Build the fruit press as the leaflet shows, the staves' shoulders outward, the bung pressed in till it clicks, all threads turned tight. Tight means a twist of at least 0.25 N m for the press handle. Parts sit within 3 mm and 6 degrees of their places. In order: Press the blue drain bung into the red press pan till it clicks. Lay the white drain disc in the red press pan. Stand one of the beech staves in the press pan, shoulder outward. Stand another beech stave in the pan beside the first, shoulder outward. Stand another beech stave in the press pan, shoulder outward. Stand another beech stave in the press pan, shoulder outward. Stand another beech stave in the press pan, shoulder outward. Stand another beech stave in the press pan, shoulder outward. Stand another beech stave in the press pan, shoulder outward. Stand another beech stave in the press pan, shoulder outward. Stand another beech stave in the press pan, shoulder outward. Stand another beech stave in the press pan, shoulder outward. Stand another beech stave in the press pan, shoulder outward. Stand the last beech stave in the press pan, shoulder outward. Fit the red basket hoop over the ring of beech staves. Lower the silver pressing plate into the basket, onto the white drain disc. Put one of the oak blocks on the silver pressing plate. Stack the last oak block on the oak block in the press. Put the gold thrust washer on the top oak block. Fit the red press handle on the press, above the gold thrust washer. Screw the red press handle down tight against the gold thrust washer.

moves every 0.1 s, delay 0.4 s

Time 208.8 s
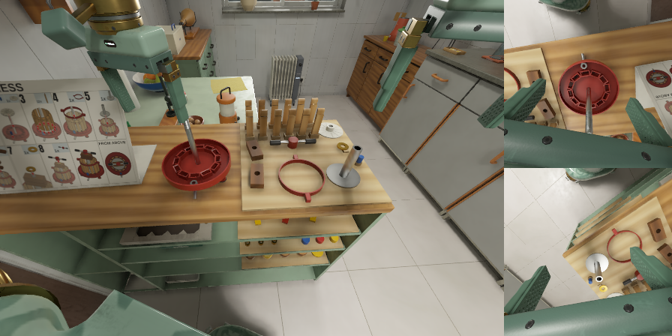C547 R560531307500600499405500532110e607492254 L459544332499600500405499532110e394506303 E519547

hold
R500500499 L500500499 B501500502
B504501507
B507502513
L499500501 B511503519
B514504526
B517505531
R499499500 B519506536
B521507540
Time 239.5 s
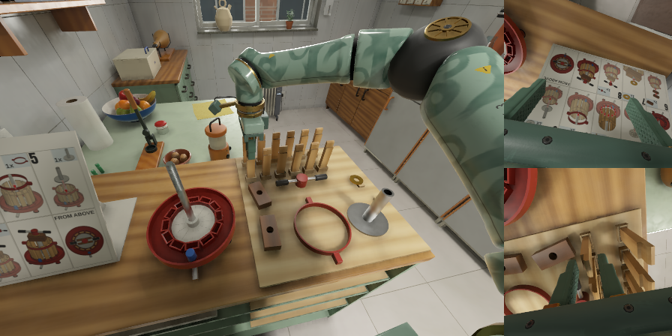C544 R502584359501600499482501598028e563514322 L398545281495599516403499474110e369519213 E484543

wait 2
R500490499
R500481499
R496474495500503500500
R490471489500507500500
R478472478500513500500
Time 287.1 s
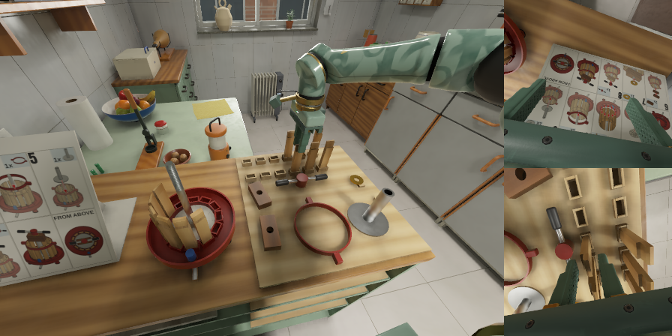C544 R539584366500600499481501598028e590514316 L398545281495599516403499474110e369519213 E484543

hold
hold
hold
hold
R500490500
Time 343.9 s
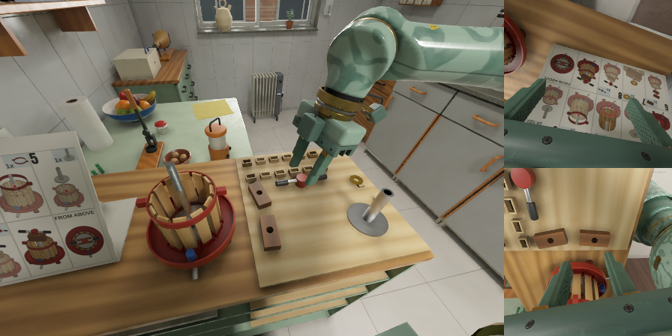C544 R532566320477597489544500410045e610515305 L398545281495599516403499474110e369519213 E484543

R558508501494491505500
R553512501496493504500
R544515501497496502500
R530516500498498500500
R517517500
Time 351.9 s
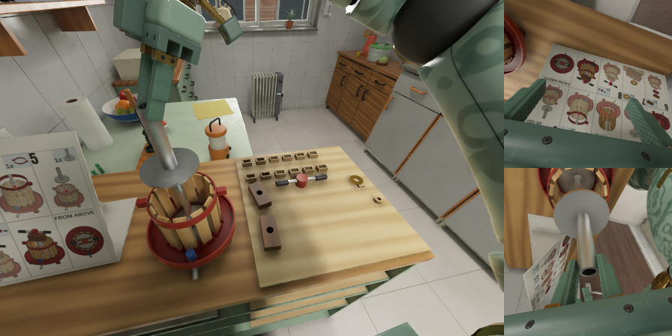C544 R467530315464588468566500425026e554501316 L398545281495599516403499474110e369519213 E484543

R501534499
R501533500
R501533500
R501534500
R501533499
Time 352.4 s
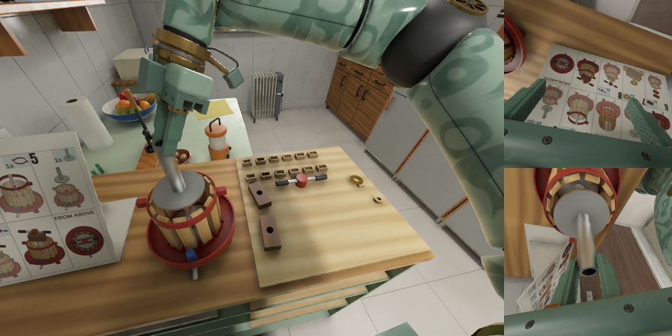C544 R467548315464588468566500425026e557510320 L398545281495599516403499474110e369519213 E484543

R501527500
R501521500
R501513499
R501509499500500500516
hold
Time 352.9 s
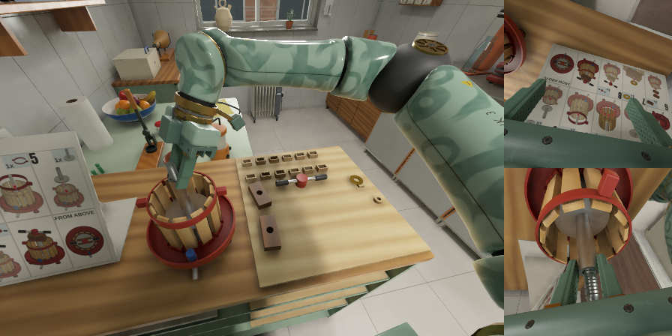C544 R467567315464588468566500425026e558520323 L398545281495599516403499474110e369519213 E484543

hold
hold
hold
hold
R500491499
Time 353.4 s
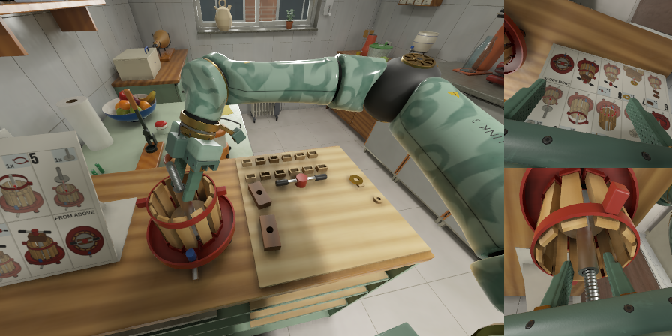C544 R467573315464588468566500425042e559524324 L398545281495599516403499474110e369519213 E484543

R501481500501499500503
R508477505502496498500
R518479512503492497503
R534485519505486495500
R550492522508481493506
R560503514511476493500
R562515502513472492505
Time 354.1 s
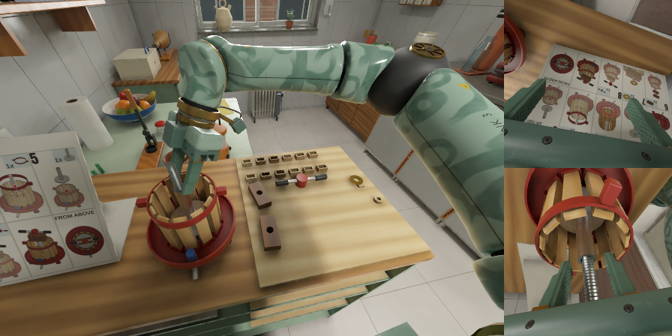C544 R468567316466588468568500427045e559520323 L398545281495599516403499474110e369519213 E484543

R557527490514471493500
R549536481514471494505
R538543476514473496500
R528548476513475498500
R517545482510481499500e506510502
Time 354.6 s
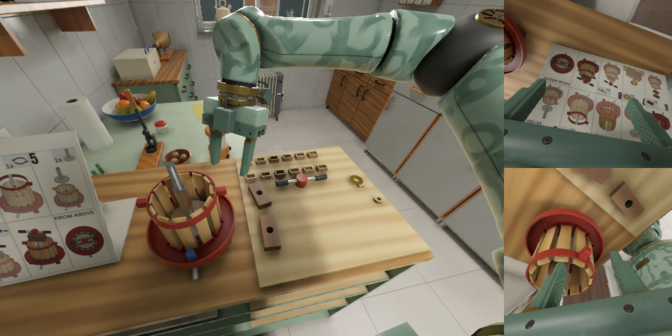C544 R495566323488596475591501459059e572512320 L398545281495599516403499474110e369519213 E484543

R509538489507488500500
R504531493503493500500
R502524496501498500503
R501517499500500500500
R500510500
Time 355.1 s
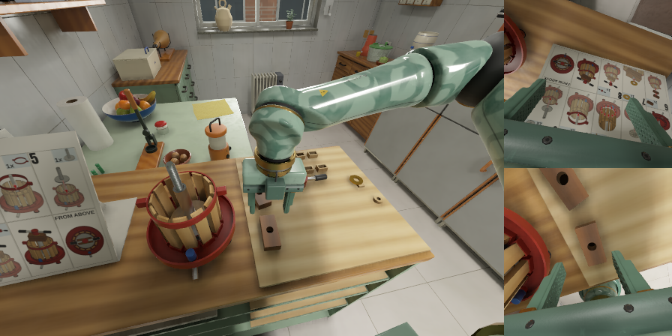C544 R513589312500600497600500505064e584516319 L398545281495599516403499474110e369519213 E484543

R500504499
hold
hold
hold
R501509501
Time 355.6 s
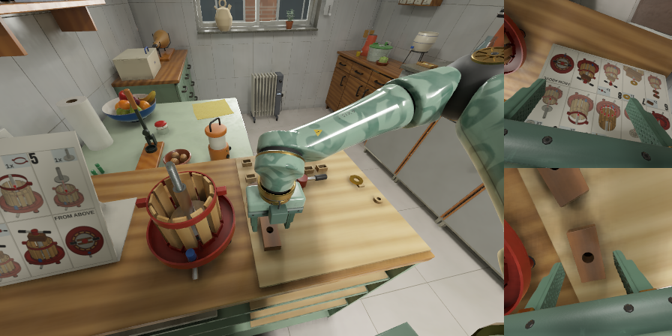C544 R515601310500600499599500511067e582522321 L398545281495599516403499474110e369519213 E484543

R501518501500500499500
R500518500
R500512500
R500506499
R500501499
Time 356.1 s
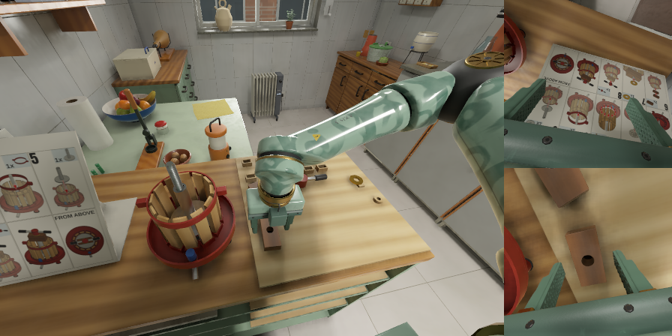C544 R515605311500600499599500511067e582523321 L398545281495599516403499474110e369519213 E484543

hold
R500499500500500500460
R500499500500500500460
R500499500500500500460
R501500499500500500461
hold
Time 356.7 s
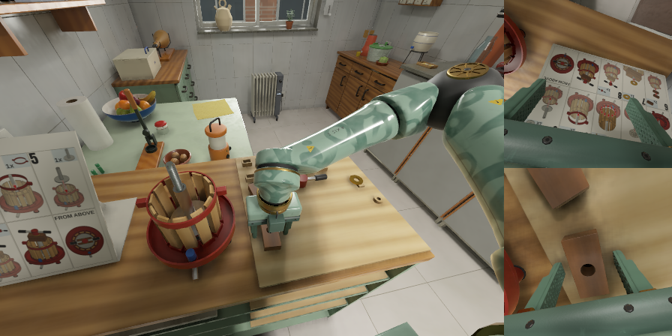C544 R515609311501600499599499511067e580527322 L398545281495599516403499474110e369519213 E484543

hold
hold
R500491500500502500500
R499481500500504500500
R498469500500510500500
R495458500500516500500
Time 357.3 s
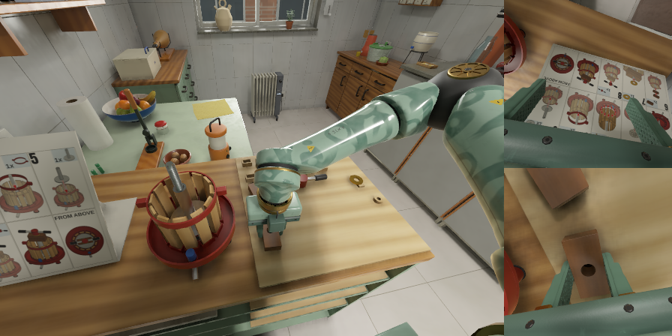C544 R515609311501600499599499511040e581527322 L398545281495599516403499474110e369519213 E484543

R490450500500523500500
R485445501500529500500e492470493
R479444501500533500500e483471494
R473446501500536500500e478474495
R468450502500537500500
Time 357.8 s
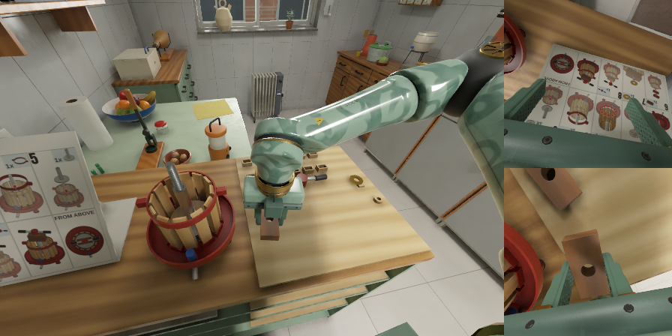C544 R513593311501600500600499491040e582520321 L398545281495599516403499474110e369519213 E484543

R464452503500536500500
R459456503500535500500
R456460503500533501500
R455466503500529501500
R456474503501524500500
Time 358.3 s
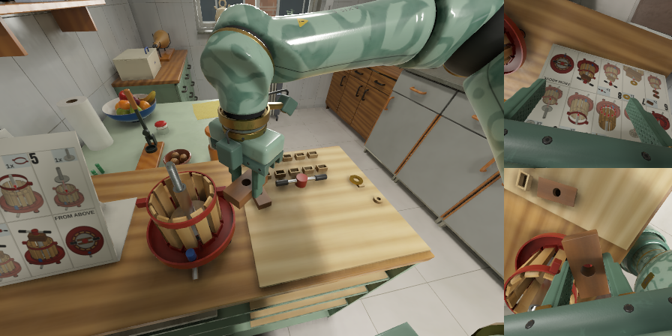C544 R499564312501600500573499432040e572505318 L398545281495599516403499474110e369519213 E484543

R462484503501516500500
R470494502501509501500
R480504502501504501500
R488512502
R494512501
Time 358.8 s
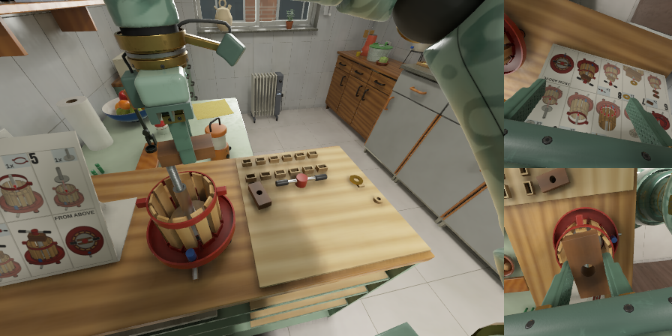C544 R475545314502600499527499404040e549496312 L398545281495599516403499474110e369519213 E484543

R498508500
R500504500
R501501500
hold
hold
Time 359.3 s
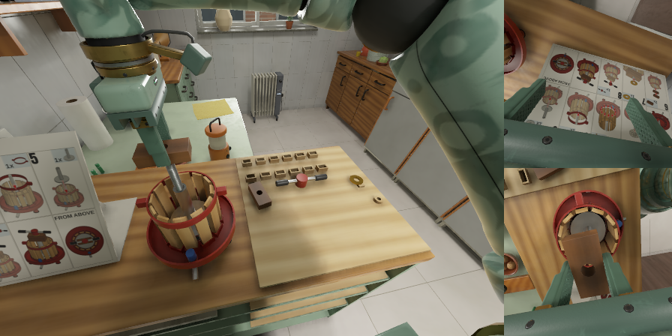C544 R467549315501600500522500402040e539497310 L398545281495599516403499474110e369519213 E484543

hold
R501502499499500500500
R501504499499500501500
R501505500
R501505499
R500505499
R500505499
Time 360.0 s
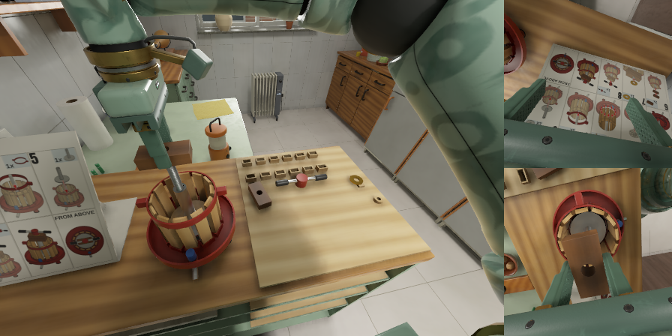C544 R467550315501600499522499402040e539499311 L398545281495599516403499474110e369519213 E484543

R500505499
hold
R501500500
hold
hold
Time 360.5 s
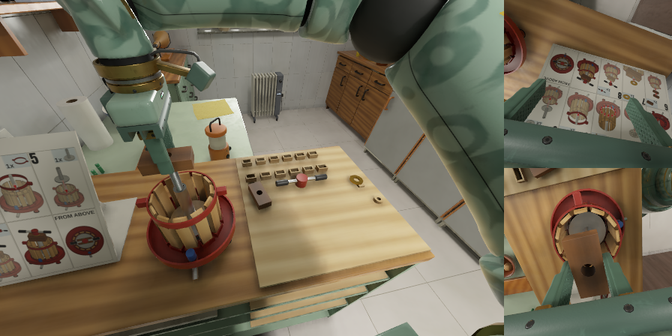C544 R467553315500600499522499402040e540500312 L398545281495599516403499474110e369519213 E484543

R500510500
R500522500500499500500
R500527500
R501527500
R501520499
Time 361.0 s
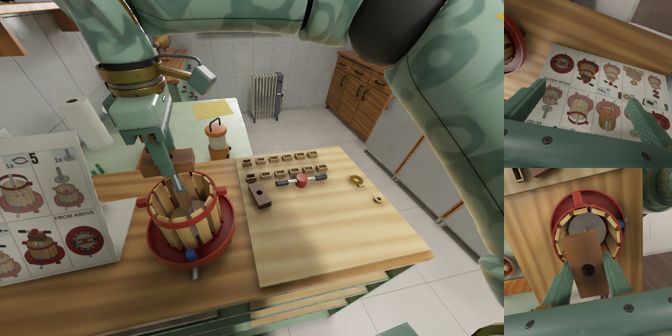C544 R467554315500600499522499402040e540501312 L398545281495599516403499474110e369519213 E484543

R500512499500500500515
R500505500
hold
hold
hold
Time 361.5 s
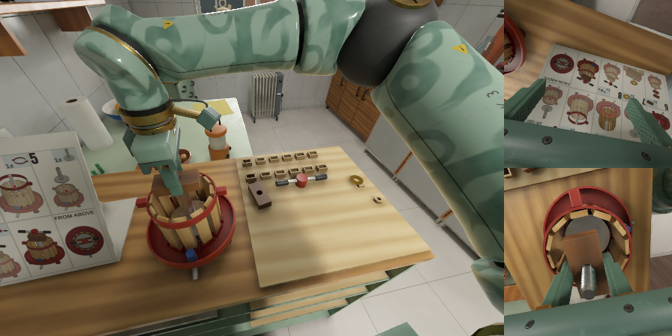C544 R467568315500600499523499403044e540508316 L398545281495599516403499474110e369519213 E484543

hold
R500489499
R503480500501500500505
R513480506
R525486514500498500510
R538498523500497499500
R548511529500496499513
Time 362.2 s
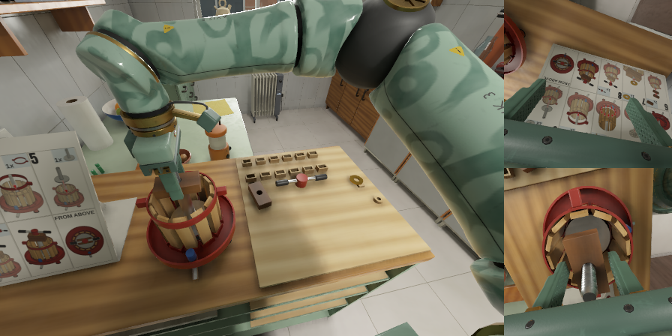C544 R467567315500600499522499403055e539507316 L398545281495599516403499474110e369519213 E484543

R551522531500495500500
R549530529500495500513
R544538526500495499500
R538544523500495499508
R530549518500495500500
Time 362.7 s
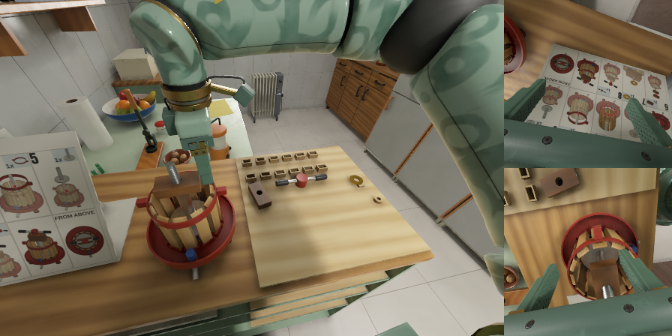C544 R483563325501600500527500404083e555505318 L398545281495599516403499474110e369519213 E484543

R522551513500496500500
R513543507
R505531502
R501519500
R500510500
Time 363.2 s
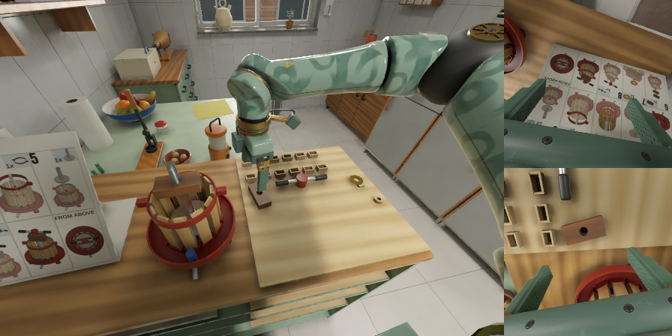C544 R506585338500600499536499407104e575518322 L398545281495599516403499474110e369519213 E484543

R500504500
R500501499
hold
hold
R500509500
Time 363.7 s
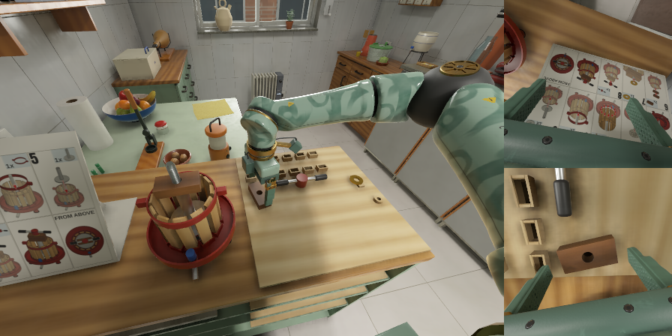C544 R509601340500600499538499407104e577527323 L398545281495599516403499474110e369519213 E484543

R500518500501499500500
R500518500
R500512500
R500506500500500500500
hold
